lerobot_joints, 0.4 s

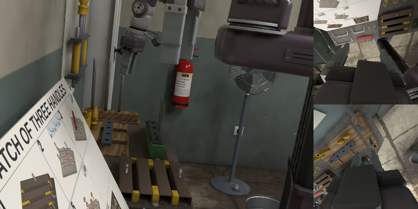R joints 5 55 -4 111 2 9 -4, 489 -228 196, 16 -1 -99, -6 -100 0, 31. L joints 65 4 16 136 1 24 -66, 165 408 337, 1 0 -100, 0 -100 0, 94. Torso joints 938. Camera 33 987 386, 25 -94 -23, -95 -29 13
{"right_j1.pos": 5.4, "right_j2.pos": 54.7, "right_j3.pos": -3.8, "right_j4.pos": 110.7, "right_j5.pos": 2.2, "right_j6.pos": 8.9, "right_j7.pos": -4.2, "right_grip.pos": 34, "left_j1.pos": 65.1, "left_j2.pos": 4.1, "left_j3.pos": 16.0, "left_j4.pos": 135.8, "left_j5.pos": 1.1, "left_j6.pos": 23.7, "left_j7.pos": -66.1, "left_grip.pos": 100, "t1.pos": 938.5}

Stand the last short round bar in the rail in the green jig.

{"right_j1.pos": 8.2, "right_j2.pos": 58.2, "right_j3.pos": -4.6, "right_j4.pos": 104.9, "right_j5.pos": 0.2, "right_j6.pos": 11.5, "right_j7.pos": -0.1, "right_grip.pos": 34, "left_j1.pos": 65.1, "left_j2.pos": 4.1, "left_j3.pos": 16.0, "left_j4.pos": 135.9, "left_j5.pos": 1.0, "left_j6.pos": 23.6, "left_j7.pos": -66.0, "left_grip.pos": 100, "t1.pos": 938.5}
